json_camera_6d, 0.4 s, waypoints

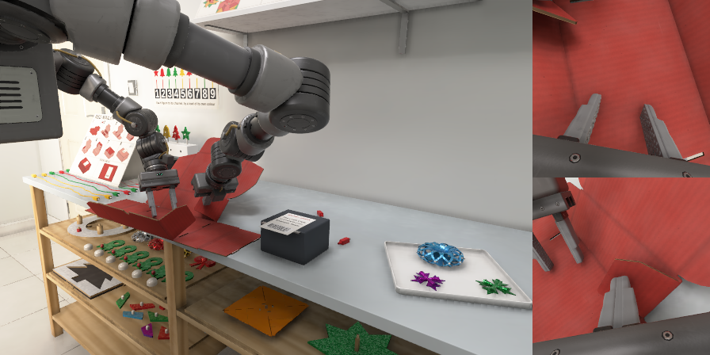R -169 65 999, -35 52 78, 88 -10 46, 0. L -300 99 1037, 25 94 -23, -87 11 -49, 49. Base. Camera 1149, 1 -97 -22
{"right": {"position": [-0.169, 0.065, 0.999], "rotation": [-0.316, -0.851, 0.421, 0.881, -0.098, 0.463], "gripper": 0.000}, "left": {"position": [-0.300, 0.099, 1.037], "rotation": [0.433, -0.317, -0.844, -0.867, 0.110, -0.486], "gripper": 0.049}, "base": [0.000, 0.000, 0.000]}

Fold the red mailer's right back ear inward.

{"right": {"position": [-0.147, 0.011, 0.956], "rotation": [-0.366, -0.843, 0.393, 0.839, -0.117, 0.531], "gripper": 0.000}, "left": {"position": [-0.301, 0.105, 1.036], "rotation": [0.435, -0.316, -0.843, -0.867, 0.108, -0.487], "gripper": 0.050}, "base": [0.000, 0.000, 0.000]}
